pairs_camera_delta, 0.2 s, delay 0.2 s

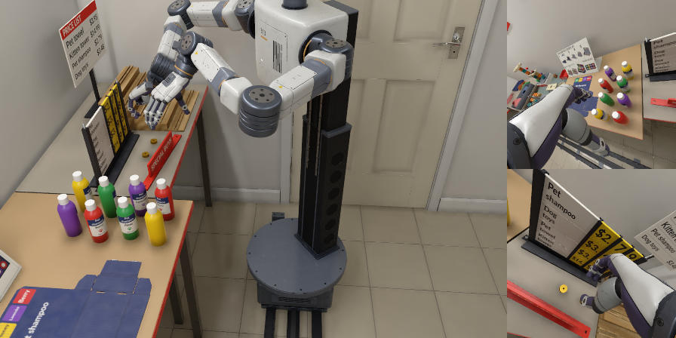R -411 -202 1736, 4 79 61, -98 -8 16, 35, tips 16 21 124, 23 71 125, 6 72 125, -10 40 66, -21 39 60. L -250 -154 1370, 2 79 61, 86 -33 40, 96, tips 15 12 123, 21 -106 124, 4 -106 125, -13 -107 122, -28 -104 102. Base. Camera 1855, -2 -79 -61

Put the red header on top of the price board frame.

R: position x=+49 y=+86 z=+17 rotation rx=+0.0 ry=+1.3 rz=+1.8 grip=+1 thumb thumb_x=+0 thumb_y=+0 thumb_z=+0 index index_x=+1 index_y=+0 index_z=+0 middle middle_x=+0 middle_y=+0 middle_z=+0 ring ring_x=+0 ring_y=+0 ring_z=+0 little little_x=+0 little_y=+0 little_z=+0 | L: position x=+0 y=+0 z=+0 | base forward=+0 left=+0 turn_left=+0.0
